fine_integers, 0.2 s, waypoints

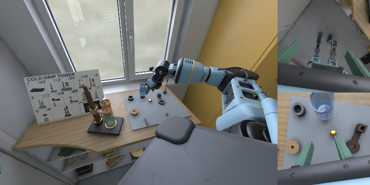R 466 -522 135, 37 -6 -93, -18 -98 0, 51. L 349 105 352, 0 0 -100, 0 -100 0, 110. Base. Head -48 36. Camera 164 -65 516, 54 -60 -59, -74 -67 0
46592,-52205,13466,30402,-2831,5951,5083,34946,10518,35156,31401,-23,15,11000,0,0,0,-8399,6285

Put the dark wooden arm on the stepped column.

45657,-57774,11487,29780,-5832,5154,5083,34963,10519,35148,31406,-23,10,11000,13,14,-3,-8397,6285
